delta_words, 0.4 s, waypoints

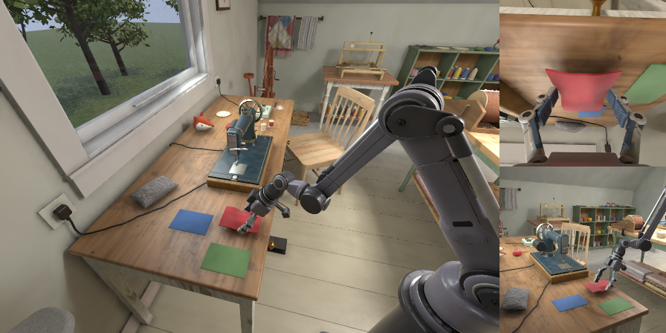R -17 608 483, -48 87 12, -23 1 -97, 85. Camera 640, 0 61 79, 100 0 0

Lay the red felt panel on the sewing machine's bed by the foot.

R up 17 tipaway 0 close 1
